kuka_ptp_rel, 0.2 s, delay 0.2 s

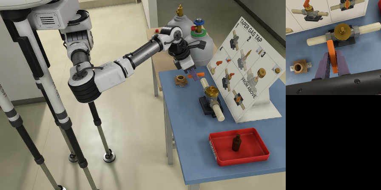R joints 74 90 -81 120 80 -77 -145, 737 -81 154, 42 8 -90, 21 -98 1, 16. Torso joints 635. Base. Camera 683 -939 784, -16 75 -64, 99 12 -10

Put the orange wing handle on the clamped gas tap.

PTP_REL {A1 -1.83, A2 -0.36, A3 -0.38, A4 -4.00, A5 -0.12, A6 0.52, A7 -2.25}
GRIP(0.2)
SET_torso({t1 -4.0})
